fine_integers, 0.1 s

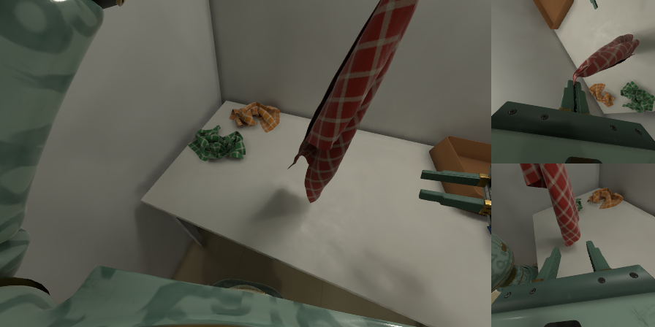R 379 -339 256, 42 79 -45, 88 -47 0, 50. L 471 -120 610, 42 -45 -79, -28 76 -59, 2. Base. Head 9 52. Camera 147 11 551, 61 9 -78, 15 -99 0
37890,-33924,25594,-19665,-11863,-12079,4967,47147,-12009,61038,-5712,26348,-8027,193,0,0,0,1505,9004

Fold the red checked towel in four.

37931,-33245,24748,-19684,-11873,-12015,4967,47725,-12257,61072,-7748,25932,-8669,0,-1,7,1,1495,9004
